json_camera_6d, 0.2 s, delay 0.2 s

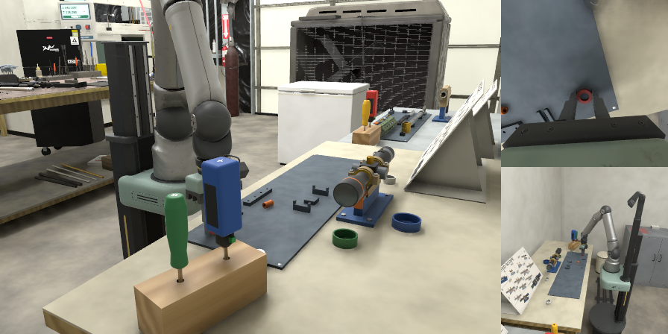R -71 125 836, 2 95 30, -71 22 -67, 29. Base. Camera 378, -2 -96 -30
{"arm": {"position": [-0.071, 0.125, 0.836], "rotation": [0.701, 0.198, -0.685, -0.713, 0.222, -0.665], "gripper": 0.029}, "base": [0.000, 0.000, 0.000]}

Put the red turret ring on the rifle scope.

{"arm": {"position": [-0.070, 0.108, 0.831], "rotation": [0.701, 0.198, -0.685, -0.713, 0.222, -0.665], "gripper": 0.000}, "base": [0.000, 0.000, 0.000]}
